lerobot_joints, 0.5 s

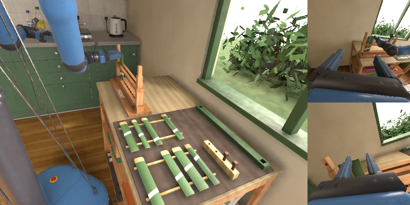R joints -42 22 59 -96 -84 -71, 602 -37 251, 76 -64 8, -63 -76 -16, 44. L joints 50 25 71 83 -107 94, 527 418 294, 54 -83 -14, -84 -55 0, 94. Torso joints 779. Base. Camera -319 -737 589, 78 35 -52, 45 -89 7
{"right_j1.pos": -42.4, "right_j2.pos": 21.9, "right_j3.pos": 58.9, "right_j4.pos": -95.8, "right_j5.pos": -83.5, "right_j6.pos": -70.7, "right_grip.pos": 47, "left_j1.pos": 49.9, "left_j2.pos": 25.1, "left_j3.pos": 70.8, "left_j4.pos": 83.2, "left_j5.pos": -107.4, "left_j6.pos": 93.7, "left_grip.pos": 100, "t1.pos": 779.3, "forward.pos": 0.0, "left.pos": 0.0, "turn_left.pos": 0.0}

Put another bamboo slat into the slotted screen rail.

{"right_j1.pos": -36.1, "right_j2.pos": 16.0, "right_j3.pos": 70.6, "right_j4.pos": -96.8, "right_j5.pos": -87.5, "right_j6.pos": -62.7, "right_grip.pos": 47, "left_j1.pos": 49.9, "left_j2.pos": 25.1, "left_j3.pos": 70.7, "left_j4.pos": 83.2, "left_j5.pos": -107.4, "left_j6.pos": 93.7, "left_grip.pos": 100, "t1.pos": 779.3, "forward.pos": 0.0, "left.pos": 0.1, "turn_left.pos": 0.0}
